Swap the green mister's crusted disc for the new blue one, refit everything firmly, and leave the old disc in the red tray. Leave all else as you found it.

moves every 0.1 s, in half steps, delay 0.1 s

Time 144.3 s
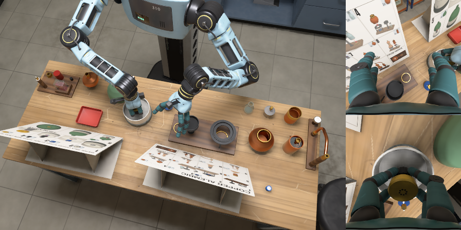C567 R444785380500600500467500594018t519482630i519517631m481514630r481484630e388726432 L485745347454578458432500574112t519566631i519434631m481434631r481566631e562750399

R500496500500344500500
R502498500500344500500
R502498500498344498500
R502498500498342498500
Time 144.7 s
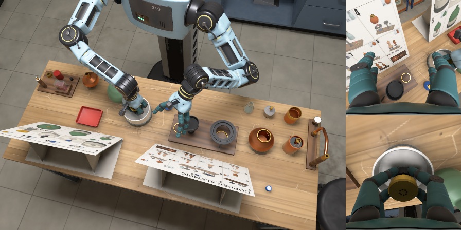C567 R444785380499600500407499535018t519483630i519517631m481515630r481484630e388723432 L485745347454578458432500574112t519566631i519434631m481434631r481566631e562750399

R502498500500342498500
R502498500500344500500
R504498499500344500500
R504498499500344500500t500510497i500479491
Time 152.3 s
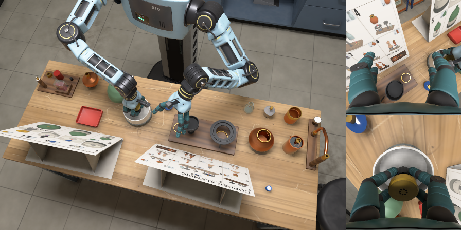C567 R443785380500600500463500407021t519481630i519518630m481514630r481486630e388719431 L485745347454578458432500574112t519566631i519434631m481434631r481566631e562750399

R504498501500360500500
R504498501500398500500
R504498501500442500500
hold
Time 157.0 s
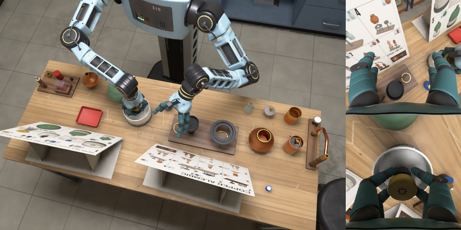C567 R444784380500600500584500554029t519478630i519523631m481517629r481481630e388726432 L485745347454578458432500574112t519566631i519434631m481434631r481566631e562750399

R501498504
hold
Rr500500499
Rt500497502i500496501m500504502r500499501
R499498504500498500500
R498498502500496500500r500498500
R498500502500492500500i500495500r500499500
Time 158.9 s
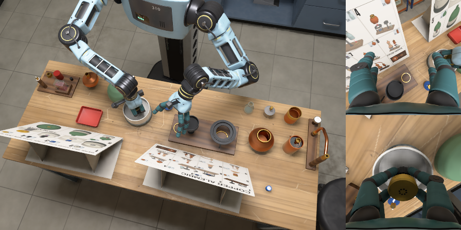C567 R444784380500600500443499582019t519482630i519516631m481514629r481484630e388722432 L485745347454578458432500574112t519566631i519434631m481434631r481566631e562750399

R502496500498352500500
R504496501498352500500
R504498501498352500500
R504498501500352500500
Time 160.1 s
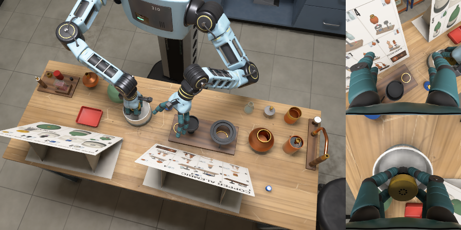C567 R443784380500600499493499400018t519482630i519516631m481515629r481484630e388717431 L485745347454578458432500574112t519566631i519434631m481434631r481566631e562750399

R505490505
hold
hold
hold
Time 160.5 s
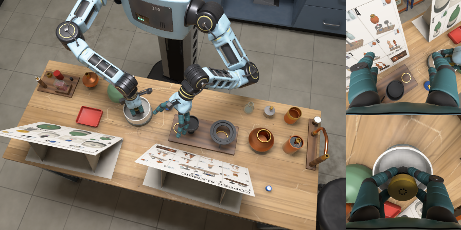C567 R444784380500600500537500407019t519482630i519516631m481514629r481484630e388716431 L485745347454578458432500574112t519566631i519434631m481434631r481566631e562750399

hold
R499492504500500500500
hold
R499498504
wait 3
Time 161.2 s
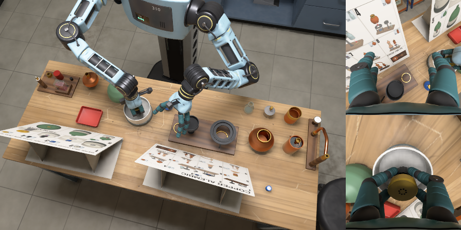C567 R444784380500600500538500407019t519482630i519516631m481514629r481484630e388716431 L485745347454578458432500574112t519566631i519434631m481434631r481566631e562750399

R498498502
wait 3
Ri501482492m501487494r501515493
R498494502t500503499i500491497m500494498r500507497
R498490502500502500500t500499500i500501500m500501500r500499500
R498490502500506500500t500498500i500502500m500503500r500498500
R499492504500510500500t500496500i500504500m500504500r500496500
R501494504500520500500
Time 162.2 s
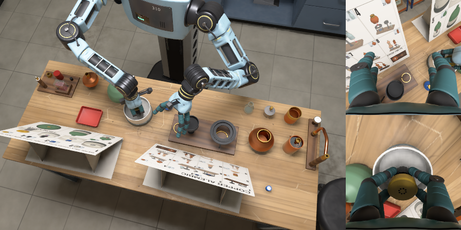C567 R444783380500600500536500407023t519479630i519519631m481517630r481481630e388716431 L485745347454578458432500574112t519566631i519434631m481434631r481566631e562750399

R500498502500534500500
R500504502500564500500t500501500
R501506504500594500500t500501500i500503499m500503500r500498500
R501506506500616500500t499500501i500503500m500504501r500498501
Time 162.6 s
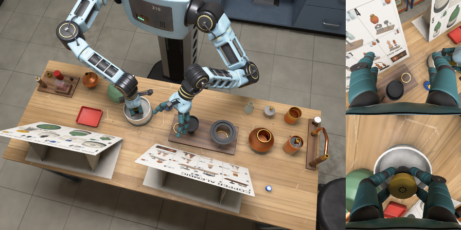C567 R444783380500600500513500401027t519477630i519521631m481519630r481479630e388717431 L485745347454578458432500574112t519566631i519434631m481434631r481566631e562750399

R501502506498626500500i500503500m500504501r500498501
R499500504498628500500t499498501m500503501r500498501
R498500502498630498500t500499500
R498500502500630498500t500499500m500502500r500499500
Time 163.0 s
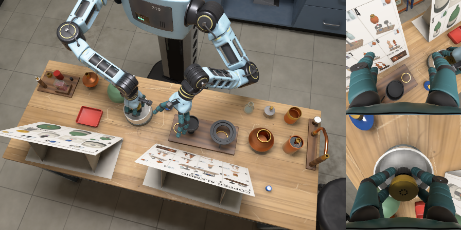C567 R444784380500600500455500411031t518477631i519524631m481522631r481477631e388717431 L485745347454578458432500574112t519566631i519434631m481434631r481566631e562750399

R498500502500630498500
R498498502500630500500m500501500
R498498502500624500500
R500498502500590500500
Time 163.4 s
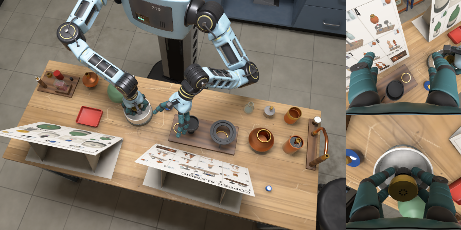C567 R444784380500600500404500472032t518476631i519524631m481524631r481476631e388719431 L485745347454578458432500574112t519566631i519434631m481434631r481566631e562750399

R500500502500552500500
hold
hold
hold
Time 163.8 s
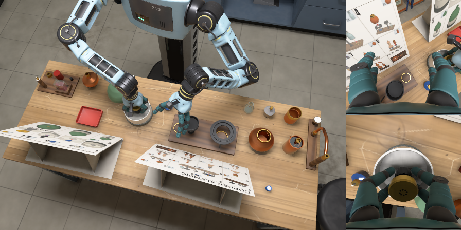C567 R444784380500600500400500502032t518476631i519524631m481524631r481476631e388719431 L485745347454578458432500574112t519566631i519434631m481434631r481566631e562750399

hold
R499498504500498500500t500505500i500495500m500496500r500505500
R499498504500496500500
R498498502500492500500r500505500
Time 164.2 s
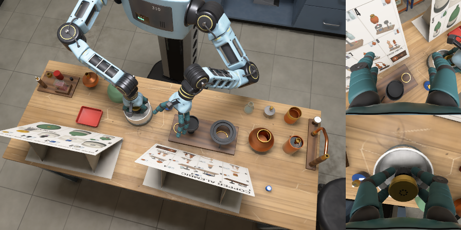C567 R444784380500600500400500502028t518478631i519522631m481523631r481478631e388719431 L485745347454578458432500574112t519566631i519434631m481434631r481566631e562750399

R498498502498484500500t500505500i500495500m500496500r500505500
R500498502498454500500t500499500i500495500m500496500r500505500
R498498502500418500500t500499500i500499500r500501500
R498498502500388500500t500503499i500495498m500496499r500505498
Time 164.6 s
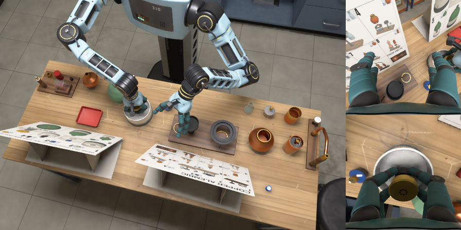C567 R444784380500600500401500487022t519480631i519519631m481519631r481481632e388719431 L485745347454578458432500574112t519566631i519434631m481434631r481566631e562750399

R498498502500370500500t500509497i500488495m500489496r500513495
R500498502500362500500t500514495i500481492m500482493r500520492
R500498502500358500500i500481492r500520491
R498498502500358500500m500483493r500519492
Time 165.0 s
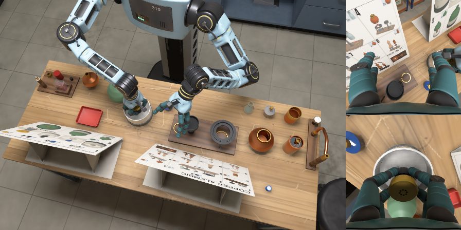C567 R444784380500600500433500426017t519483630i519517630m481517630r481483631e388718431 L485745347454578458432500574112t519566631i519434631m481434631r481566631e562750399

R498498502500356500500
R498496502500356500500
R498496502500364500500
R498492502500402500500
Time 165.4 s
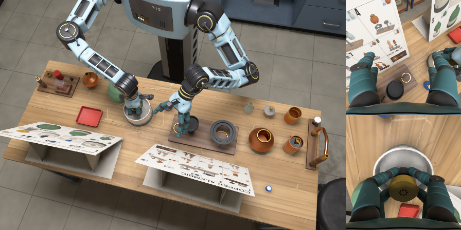C567 R444784380500600500506500400017t519484630i519517630m481516630r481483631e388717431 L485745347454578458432500574112t519566631i519434631m481434631r481566631e562750399

R498490502500444500500
hold
hold
hold
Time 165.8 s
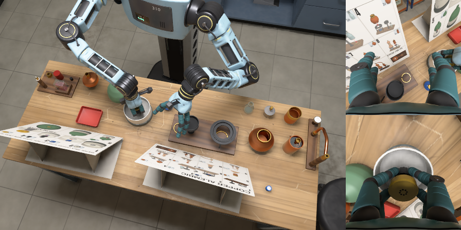C567 R444784380500600500539500408017t519484630i519517630m481516630r481483631e388716431 L485745347454578458432500574112t519566631i519434631m481434631r481566631e562750399

hold
hold
R501498504
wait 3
R501494504t500506498i500489496m500490496r500511496
R501490504500502500500t500501500i500498500m500498500r500502500
R500490502500506500500t500498500i500502500m500502500r500498500
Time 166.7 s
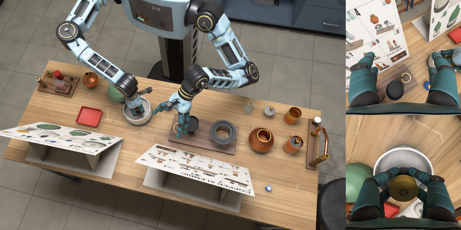C567 R444784380500600500539500408017t519484630i519517630m481517630r481483631e388716431 L485745347454578458432500574112t519566631i519434631m481434631r481566631e562750399

R500492502500510500500t500496500i500504500m500503500r500496500
R500494502500520500500t500496499i500504499m500504499r500496499
R501498504500534500500t500497500
R498504502500564500500
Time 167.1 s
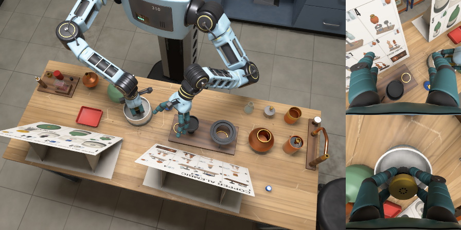C567 R444783380500600500534500406024t519480630i519520631m481520631r481479631e388716431 L485745347454578458432500574112t519566631i519434631m481434631r481566631e562750399

R498508502498594500500i500502500m500501500r500498500
R498506502498616500500t500498501m500502501
R498504502500628500500i500502501r500498501
R498500502500630498500t499498501m500502501
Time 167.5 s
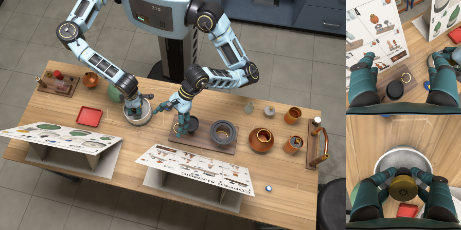C567 R444784380500600500491500400028t519478630i519523630m481522630r481477630e388717431 L485745347454578458432500574112t519566631i519434631m481434631r481566631e562750399

R498500502500632498500
R498498502500632500500i500501500
R501498504500632500500t500499500
R501498504500632500500
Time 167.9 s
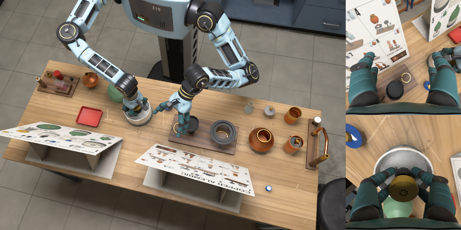C567 R444784380500600500426500432031t518476631i519524631m481524631r481476631e388718431 L485745347454578458432500574112t519566631i519434631m481434631r481566631e562750399

R501500504500626500500
R498500502500592500500
hold
hold
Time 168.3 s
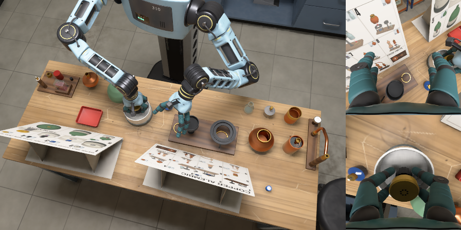C567 R444784380500600500400500494033t518476631i519525631m481524631r481476631e388719431 L485745347454578458432500574112t519566631i519434631m481434631r481566631e562750399

hold
hold
hold
Rt500505500i500495500m500495500r500506500
R500498502498496500500
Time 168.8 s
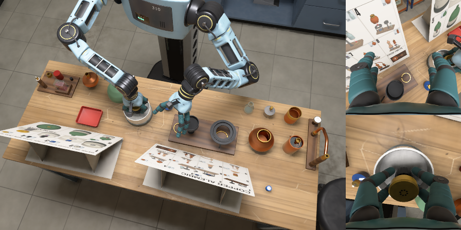C567 R444784380500600500400500503033t518476631i519525631m481524631r481476631e388719431 L485745347454578458432500574112t519566631i519434631m481434631r481566631e562750399

R500498502498494500500t500505500m500495500
R498498502500484500500t500505500i500495500m500495500r500506500
R498498502500454500500t500505500i500500501m500500499r500506500
R498498502500418500500t500501499i500498499m500498499r500502499
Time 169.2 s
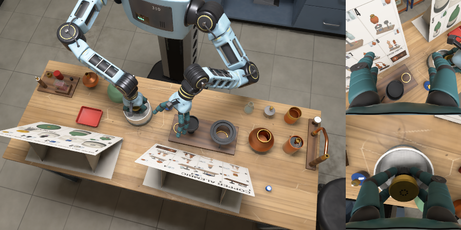C567 R444784380500600500400500499023t518481631i519521631m481520631r481481631e388719431 L485745347454578458432500574112t519566631i519434631m481434631r481566631e562750399

R498500502500388500500t500505498i500491497m500491497r500509496
R498500502500370500500t500509496i500482493m500482494r500516493
R498498502500362500500t500512495i500480492m500479492r500520491
R500498502500358500500
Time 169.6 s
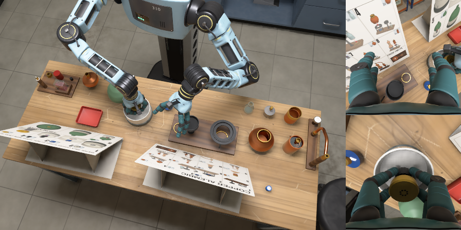C567 R444784380500600500414500449019t519483631i519518630m481518631r481483631e388718431 L485745347454578458432500574112t519566631i519434631m481434631r481566631e562750399

R500496502498356500500i500484493m500482493
R500496502498356500500
R500496502500356500500
R500494502500364500500
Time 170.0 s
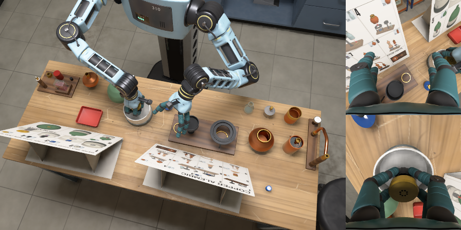C567 R444784380500600500477500403017t519484630i519517630m481517630r481484630e388717431 L485745347454578458432500574112t519566631i519434631m481434631r481566631e562750399

R500494502500402500500
R500492502500444500500
hold
hold
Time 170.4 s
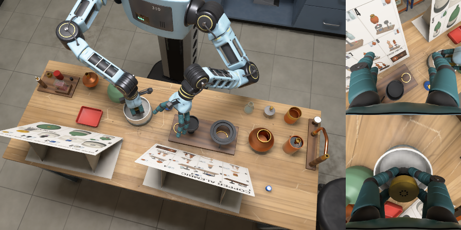C567 R444784380500600500536500407017t519484630i519517630m481517630r481484630e388716431 L485745347454578458432500574112t519566631i519434631m481434631r481566631e562750399

hold
hold
hold
R499490504 Lt500488500i500512500m500512500r500488500
R499480504 L499500504
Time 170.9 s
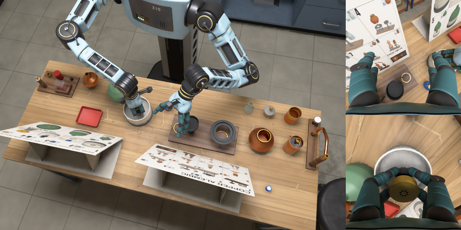C567 R444783380500600500539500408017t519484630i519517630m481517630r481484630e388716431 L485745347454578458432500574112t519566631i519434631m481434631r481566631e562750399

R495458505498502498500 L491502510500504500500t500489500i500511500m500511500r500489500
R491434508495506495500 L481508517500508500500t500489499i500510499m500510499r500490499
R484406513490510491500 L465518530498516502500t500489500i500511500m500511500r500489500
R477386518488514488500 L447526544498524502500t500489500i500511500m500511500r500489500
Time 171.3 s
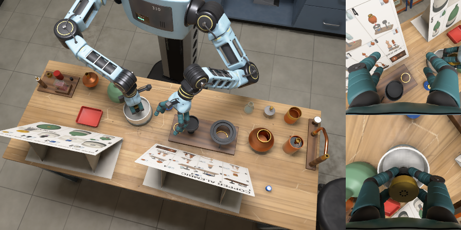C567 R444778380501600499538498408017t519484630i519517630m481517630r481484630e386713431 L484746348453578459434500575089t519552631i519447631m481447631r481553631e562750399

R469370521483518485500 L426538557498534502500t500488500i500512500m500512500r500488500
R464362524481522481500 L412544568498540502500t500488500i500511500m500511500r500489500
R456364530480524479500 L403550575499546504500t500488500i500511500m500511500r500489500
R447374535480524477500 L400552580499548504500t500495500i500511500m500511500r500489500
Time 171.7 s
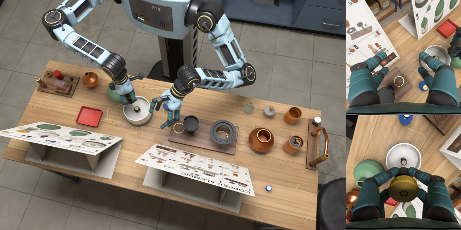C567 R440758383508599489529487405017t519484630i519517630m481517630r481484630e377706438 L473751356447578466446500584061t519537631i519460631m481460631r481540631e559753400

R432398544480524477500 L400554580499548504500t500495500i500505500m500505500r500495500
R416424553480524477500 L400554580499548504500i500505500m500505500r500495500
R397454564480524477500 L404554577499544506500t500494499i500506499m500506499r500494499
R383476575480524477500 L410556570499540506500t500499500i500501500m500501500r500499500
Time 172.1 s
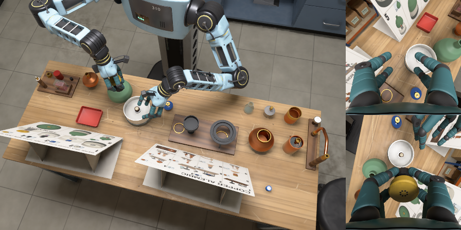C567 R430741389518595476514473405017t519484630i519517630m481517630r481484630e364702452 L457760368438576481470500595045t519530631i519468631m481468631r481532631e552758401

R374490580482524477500 L427556559499532504500i500501500m500501500r500499500
R372498583482524477500 L445552546498524502500
R381500577484522476500 L467542530
R394502569486520480500t499510497i501484494m501482493r501518493 L481530517500508502500
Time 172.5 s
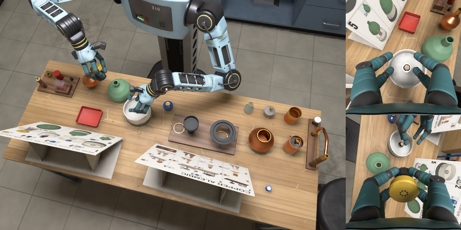C567 R411737400527589462497462408017t519484630i519517630m481517630r481484630e351707480 L444769378434575492489500599042t519529631i519471631m481471631r481529631e546762402

R418502552489514486500i501484494m501482493r501518493 L493518509
R443500536492510489500i501484494m501482493r501518493
R467500522i501484493m501482492r501518492
Rt499510496i501484493m501482492r501518492
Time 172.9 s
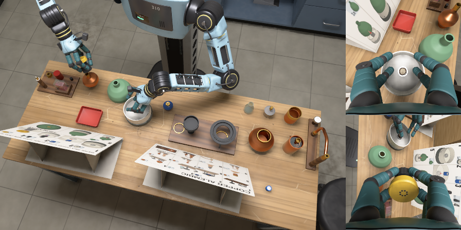C567 R396738409532583453485456412017t519484630i519517630m481517630r481484630e351708504 L441773380433574495492500600042t519529631i519471631m481471631r481529631e545764404

R495500505500502500500i501484493m501482492r501518492
Ri501484494m501482492r501518492
Ri501484494m501482492r501518492
Ri501484494m501482492r501518492
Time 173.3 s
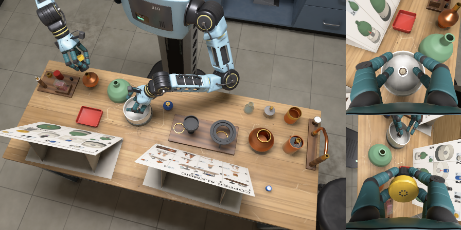C567 R394738410532582452483456412017t519484630i519517630m481517630r481484630e352708507 L441773380433574495492500600042t519529631i519471631m481471631r481529631e545764404

Ri501484494m501482493r501518493
Ri501484493m501482492r501518492
R504498499i501484493m501482492r501518492 L502500500
Ri501484493m501482492r501518492 L504500499
Ri502484494m501482492r501518492
R504498501i502484494m502482492r502518492
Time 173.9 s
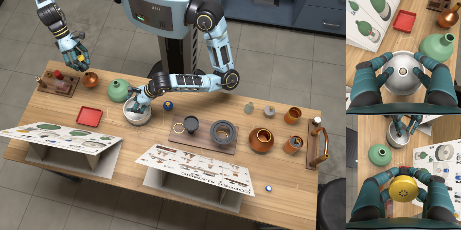C567 R394738410532582452483456412017t519484630i519517630m481517630r481484630e352708507 L441773380433574495492500600042t519529631i519471631m481471631r481529631e545764404

Ri502484494m502482492r502518492
Ri502484494m502482492r502518492
Ri502484493m502482492r502518492
Ri502484493m502482492r502518492
Ri502484493m502482492r502518492 L500504500
Ri502484494m502482492r502518492 L500514502
Ri502484494m502482492r502518492 L500528502
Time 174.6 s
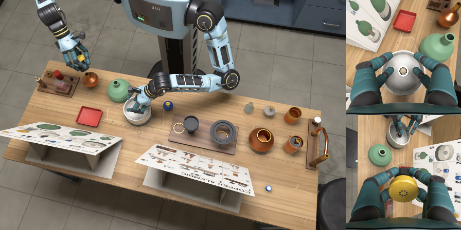C567 R395738410532582452483456412017t519484630i519517630m481517630r481484630e352708506 L442773380433574495492500600042t519529631i519471631m481471631r481529631e545764404

Ri502484494m502482492r502518492 L500542502
Ri502484494m502482492r502518492 L502546502
Ri502484494m502482492r502518492 L502540500
Ri502484494m502482492r502518492 L502528502
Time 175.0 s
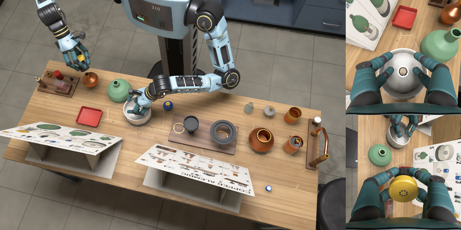C567 R395738410532582452483456412017t519484630i519517630m481517630r481484630e352708506 L441780380433574495492500600042t519529631i519471631m481471631r481529631e546765406

Ri502484493m502482492r502518492
Ri502484493m502482492r502518492 L502506502
Ri502484494m502482492r502518492
Ri502484494m502482492r502518492
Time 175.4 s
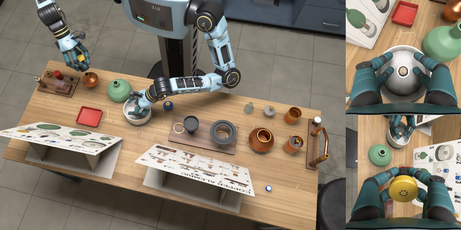C567 R395738410532582452483456412017t519484630i519517630m481517630r481484630e352708506 L441783380433574495492500600042t519529631i519471631m481471631r481529631e547765407

Ri502484494m502482492r502518492
Ri502484494m502482492r502518492
Ri502484494m502482492r502518492 Lm500507501r500493501
Ri502484494m502482492r502518492 Lm500512498r500488498
Ri502484494m502482492r502518492 Lm500512498r500488498
Ri502484494m502482492r502518492 Lm500512497r500488497
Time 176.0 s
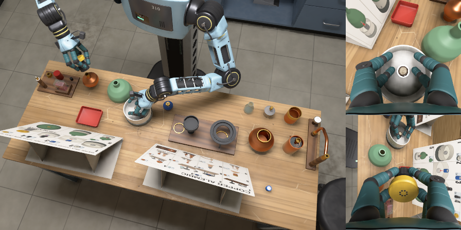C567 R395738410532582452483456412017t519484630i519517630m481517630r481484630e352708506 L441783380433574495492500600042t519529631i519471631m481475632r481525632e547765407

Ri502484493m502482492r502518492 Lm500510498r500490498
Ri502484493m502482492r502518492 Lm500510498r500490498
Ri502484494m502482492r502518492 Lm500510498r500490498
Ri502484494m502482492r502518492 Lm500510497r500490497
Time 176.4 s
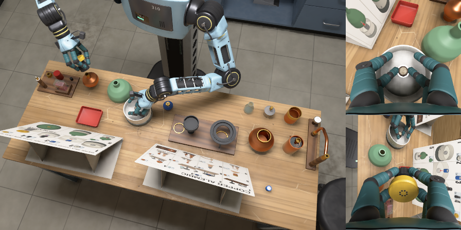C567 R395738410532582452483456412017t519484630i519517630m481517630r481484630e352708506 L441783380433574495492500600042t519529631i519471631m481483630r481517630e547765407

Ri502484494m502482492r502518492
Ri502484494m502482492r502518492
Ri502484494m502482492r502518492
Ri502484494m502482492r502518492
Ri502484494m502482492r502518492
Ri502484494m502482492r502518492
Ri502484494m502482492r502518492
Ri502484493m502482492r502518492 L502496502
Ri503484493m502482492r502518492 L502488502
Ri503484494m503482493r503518492 L498470500
Ri503484494m503482492r503518492 L492450499
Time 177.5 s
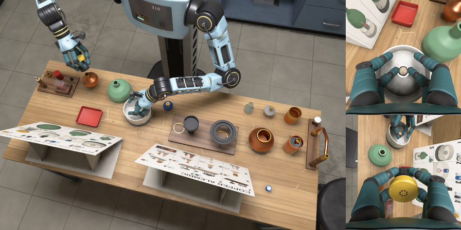C567 R395738410532582452483456412017t519484630i519517630m481517630r481484630e352708506 L441782380433574495492500600042t519529631i519471631m481483631r481517631e547765407

Ri503484494m503482492r503518492 L476434500500498500500
Ri503484494m503482492r503518492 L455428499
Ri503484494m503482493r503518492 L427436498500496500500
Ri503484494m503482493r503518492 L398454497
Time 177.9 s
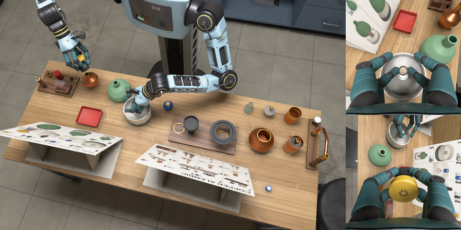C567 R395738410532582452483456412017t519484630i519517630m481517630r481484630e352708506 L438773380433574495492500600042t519529631i519471631m481483631r481517631e541764403

Ri503484494m503482493r503518492 L375472495500496500500
Ri503484493m503482492r503518492 L363484495498496500500
Ri503484493m503482492r503518492 L355492496498494500500
Ri503484493m503482492r503518492 L353496496
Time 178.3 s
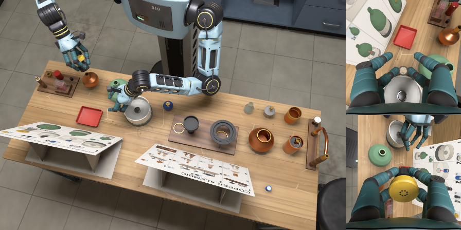C567 R394738410532582452483456412017t519484630i519517630m481517630r481484630e352708506 L420768378434575494490499599042t519529631i519471631m481483631r481517631e522763398

Ri503484494m503482492r503518492 L360504497498496502500
Ri503484494m503482492r503518492 L374514497498496502500
Ri503484494m503482492r503518492 L394530498498496502500
Rt498510497i503484494m503482492r503518492 L418548498
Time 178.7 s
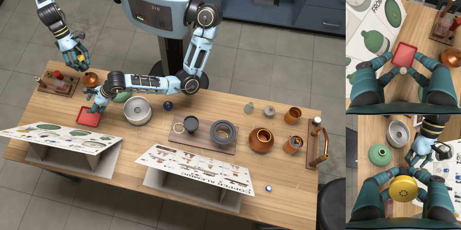C567 R394738410532582452483456412017t519484630i519517630m481517630r481484630e352708506 L394769377435575492487499599042t519529631i519471631m481483631r481517631e498756398

Ri503484493m503482492r503518492 L443564498
Ri503484493m503482492r503518492 L461574498
Ri503484494m503482492r503518492 L475572498
Ri503485494m503482492r503518492 L484562501e492504512
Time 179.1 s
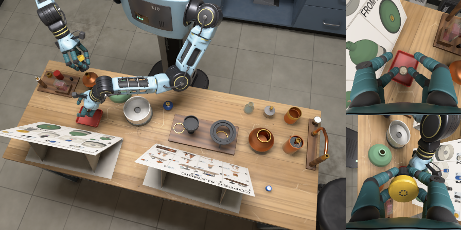C567 R394738410532582452483456412017t518483631i519517630m481517630r481484630e352708506 L385777377434575492487500599042t519529631i519471631m481483631r481517631e493755401

Ri503485494m503482492r503518492 L490544502
Ri503485494m503482492r503518492 L496524501
Ri503485494m503482492r503518492
Ri503485494m503482492r503518492
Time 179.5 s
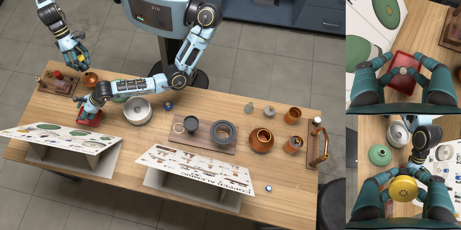C567 R394738410532582452483456412017t518483631i519517630m481517630r481484630e352708506 L382786377434575491486500599042t519529631i519471631m481483631r481517631e491755402

Ri503485494m503482492r503518492
Ri503485494m503482492r503518492
Rt499511496i503485494m503482492r503518492
Ri503485494m503482492r503518492 L502504502
Ri503485494m503482492r503518492 L502514502
Ri503485494m503482492r503518492 L502526502
